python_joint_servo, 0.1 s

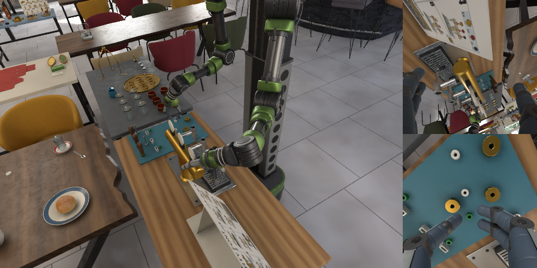R joints -8 -17 107 -30 -64 -127, 403 -225 108, 0 1 -100, -79 62 1, 21, tips 0 -20 146, 12 19 147, -12 18 146. L joints 34 22 83 65 -91 133, 583 359 293, 7 -54 -84, 83 -44 35, 126, tips 0 75 146, 12 -74 147, -12 -74 147. Torso joints 755. Base. Camera 893 893 1003, -39 -65 -66, -82 57 -8
right.servo_j([-0.138, -0.297, 1.874, -0.532, -1.114, -2.212])
right.gripper.move(0.021)
right.move_thumb(0.000, -0.020, 0.146)
right.move_index(0.012, 0.019, 0.147)
right.move_middle(-0.012, 0.018, 0.146)
left.servo_j([0.594, 0.384, 1.454, 1.127, -1.588, 2.325])
left.gripper.move(0.126)
left.move_thumb(0.000, 0.075, 0.146)
left.move_index(0.012, -0.074, 0.147)
left.move_middle(-0.012, -0.074, 0.147)
torso.move(0.755)
base.move(0.000, 0.000, 0.000)

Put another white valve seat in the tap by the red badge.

right.servo_j([-0.094, -0.272, 1.698, -0.598, -0.998, -2.092])
right.move_thumb(0.000, -0.019, 0.146)
right.move_index(0.012, 0.018, 0.147)
left.move_thumb(0.000, 0.075, 0.145)
